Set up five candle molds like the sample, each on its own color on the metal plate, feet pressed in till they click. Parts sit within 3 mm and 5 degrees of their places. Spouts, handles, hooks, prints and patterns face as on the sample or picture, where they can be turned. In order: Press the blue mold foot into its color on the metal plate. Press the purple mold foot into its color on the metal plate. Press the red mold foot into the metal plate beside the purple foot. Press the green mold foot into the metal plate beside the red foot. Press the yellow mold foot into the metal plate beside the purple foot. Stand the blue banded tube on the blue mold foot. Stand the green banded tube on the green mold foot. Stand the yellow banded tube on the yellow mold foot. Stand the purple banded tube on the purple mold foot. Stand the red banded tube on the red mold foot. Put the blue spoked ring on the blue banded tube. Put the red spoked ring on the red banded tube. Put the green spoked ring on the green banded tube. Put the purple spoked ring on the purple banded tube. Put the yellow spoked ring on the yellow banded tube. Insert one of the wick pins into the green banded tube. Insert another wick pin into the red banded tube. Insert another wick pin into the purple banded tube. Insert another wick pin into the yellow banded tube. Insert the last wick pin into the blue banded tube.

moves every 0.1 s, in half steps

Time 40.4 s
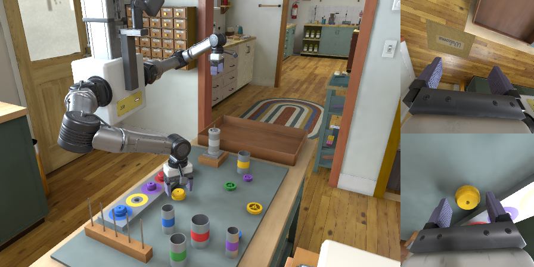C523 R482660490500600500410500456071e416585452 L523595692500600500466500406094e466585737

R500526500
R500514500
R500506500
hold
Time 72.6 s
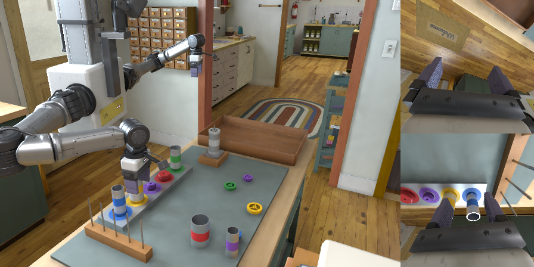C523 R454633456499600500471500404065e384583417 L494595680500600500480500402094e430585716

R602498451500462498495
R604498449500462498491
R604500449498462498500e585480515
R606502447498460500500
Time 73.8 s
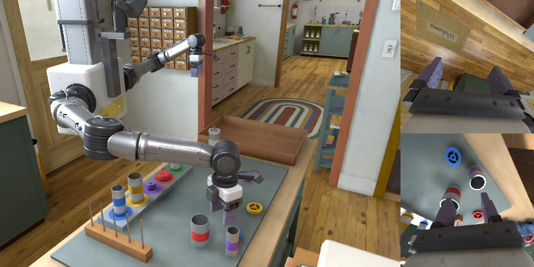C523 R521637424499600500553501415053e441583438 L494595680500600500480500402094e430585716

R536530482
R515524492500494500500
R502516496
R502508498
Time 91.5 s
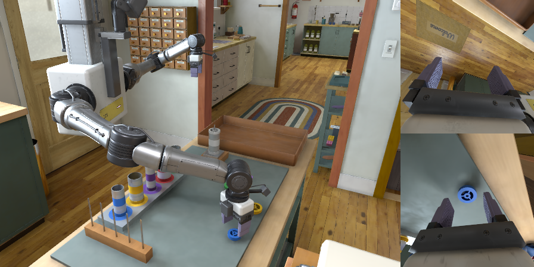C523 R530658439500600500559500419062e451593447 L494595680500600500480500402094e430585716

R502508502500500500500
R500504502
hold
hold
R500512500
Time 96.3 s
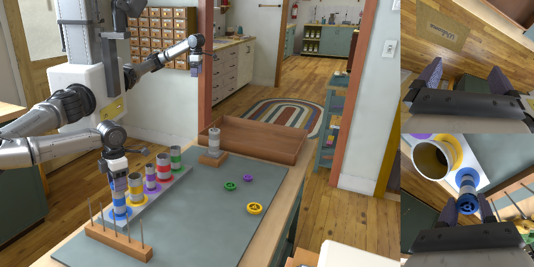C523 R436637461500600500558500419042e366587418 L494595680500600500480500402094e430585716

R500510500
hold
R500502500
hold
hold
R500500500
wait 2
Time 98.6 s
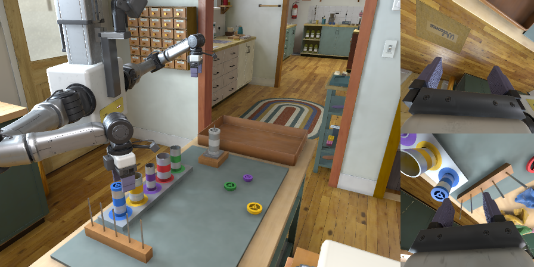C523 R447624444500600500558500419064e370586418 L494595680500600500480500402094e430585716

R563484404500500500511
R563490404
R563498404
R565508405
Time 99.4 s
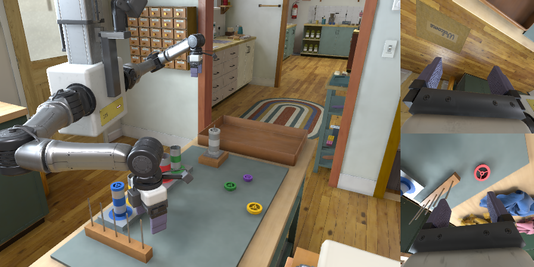C523 R474627405500600501558501419075e393583418 L494595680500600500480500402094e430585716

R539588442
R524604462
R512608481
R503596494
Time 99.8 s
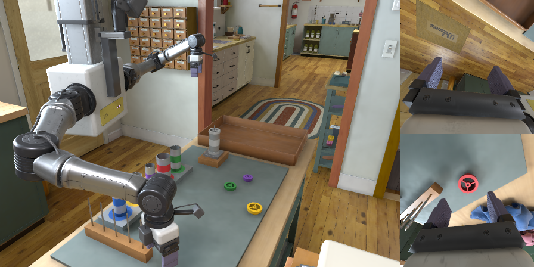C523 R479647396500600501559501419075e402588419 L494595680500600500480500402094e430585716

R500574500
R500546500
R500526500
R500512500
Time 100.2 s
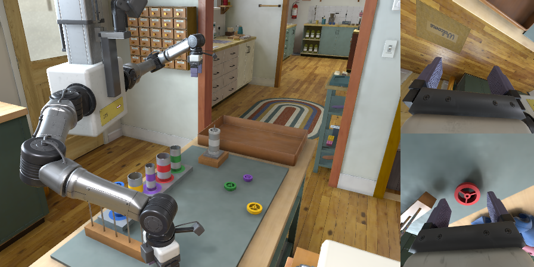C523 R480658396500600501559501419075e404591420 L494595680500600500480500402094e430585716

R500506500
hold
hold
R500510500
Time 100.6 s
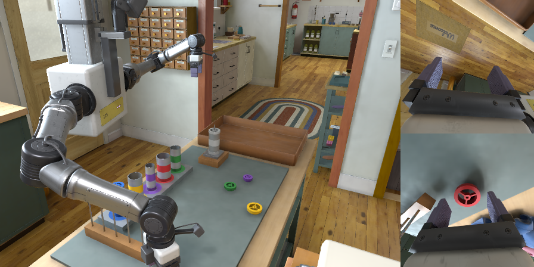C523 R480659396500600500559500419075e404592420 L494595680500600500480500402094e430585716

R500522500
R500530500
R500532500498500500477
R500524500
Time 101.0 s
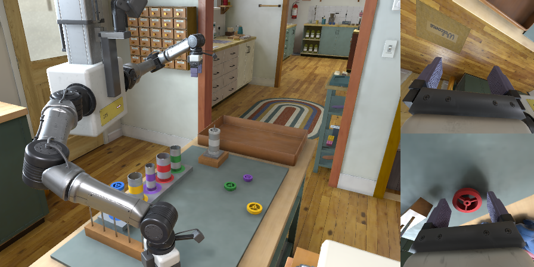C523 R480664396500600500559500419075e406594420 L494595680500600500480500402094e430585716

R500514500
hold
R500502500
hold
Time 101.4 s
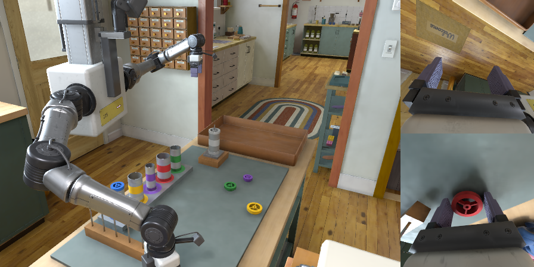C523 R480666396500600500559500419060e406594421 L494595680500600500480500402094e430585716

hold
hold
hold
R500482500e500484498
R500460500e490478497
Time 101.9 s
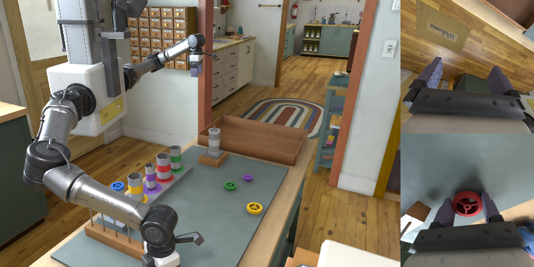C523 R479665396500600500559500419056e406593420 L494595680500600500480500402094e430585716

R500428498
R498406500
R499392508
R498394520502496500500
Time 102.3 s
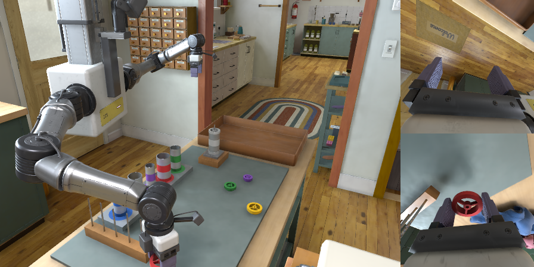C523 R479647397500600499559499419056e402587419 L494595680500600500480500402094e430585716

R495406544502492500500
R492420570500488500500
R490438589500484502500
R491454600502482502500
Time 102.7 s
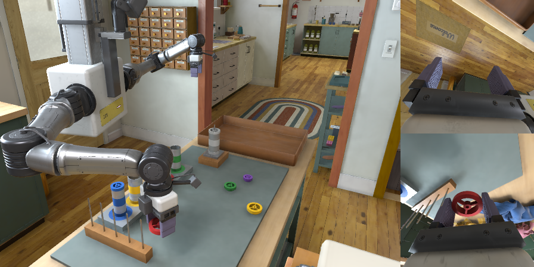C523 R478631407501600499564499423056e396583418 L494595680500600500480500402094e430585716

R490466606502480500500
R488476609502480500500e494490499
R488484611500480500500e500490500
R490488612500480500500e512490503
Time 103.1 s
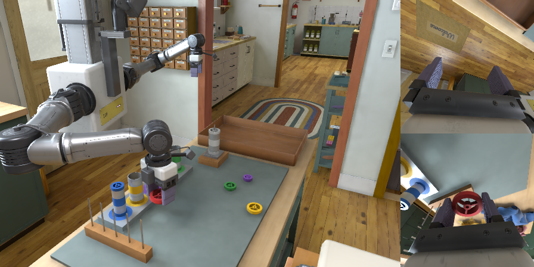C523 R475623432501600499575499434056e395581418 L494595680500600500480500402094e430584716

R489494614502478500500e520490504
R489496614502478502500e528492505
R489500614502480502500
R489504614502480500500
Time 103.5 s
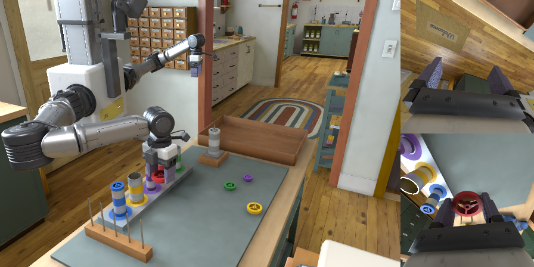C523 R473622452500600499584499445056e400580419 L494595680500600500480500402094e430585716

R489506614502480500500
R489508614502478500500
R490510612502478500500
R488512611502480500500e572486526
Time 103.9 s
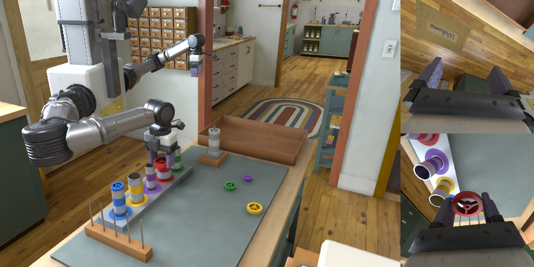C523 R470624479501600499592499460056e411579422 L494595680500600500480500402094e430585716

R488516611502480502500
R490516610500480500500
R490520610502480500500
R488522605502480500500
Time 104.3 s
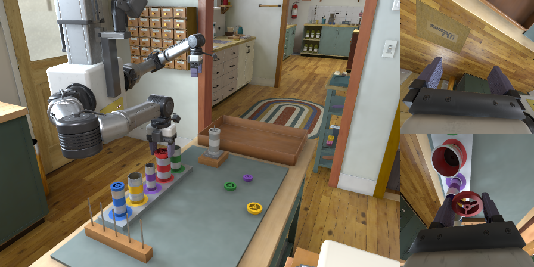C523 R467627502500600500597500474056e429577430 L494595680500600500480500402094e430585716

R490524589502484500500
R492524568500488500500
R496522538500492500500e534504524
R498518516
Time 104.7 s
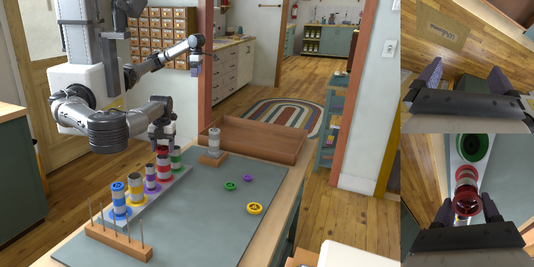C523 R466632516500600500599500483056e442579439 L494595680500600500480500402094e430585716

R500510504
R500506500
hold
hold
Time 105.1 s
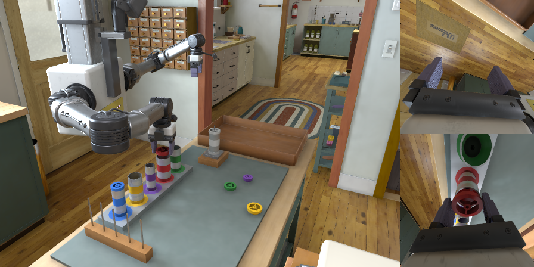C523 R466634517500600500599500484056e442579439 L494595680500600500480500402094e430585716

hold
R500506498
R500514498
R498518498
R498516500
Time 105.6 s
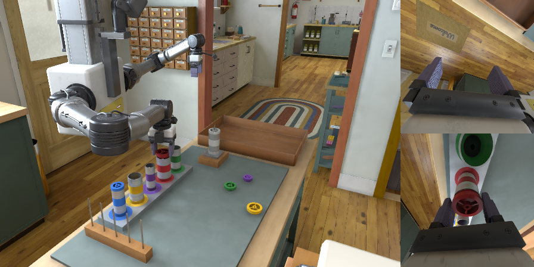C523 R466636517500600500599500484056e442581439 L494595680500600500480500402094e430585716

R500512500
R500510500
R500506500
hold
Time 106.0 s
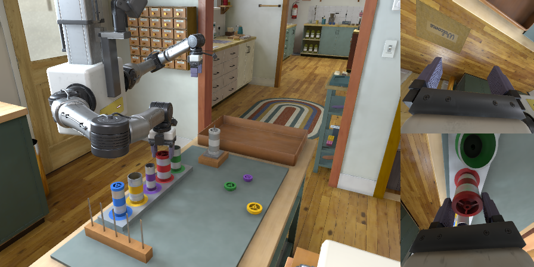C523 R466638517500600500599500484056e442582439 L494595680500600500480500402094e430585716

R500502500
hold
R500502500500500500515
hold
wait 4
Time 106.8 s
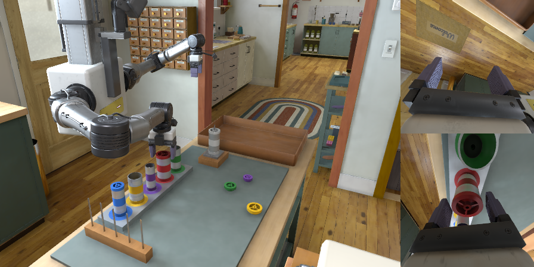C523 R466638517500600500599500484071e442582439 L494595680500600500480500402094e430585716

R500496500
R500482500
R506464499500502500500
R537456494500508500500
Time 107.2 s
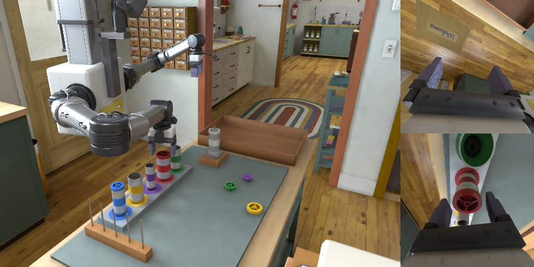C523 R466635517500600500599500483071e442580439 L494595680500600500480500402094e430585716

R572458488500516500497
R596480485500522500500e518484518
R607502482500524500500
R609520482500526500495
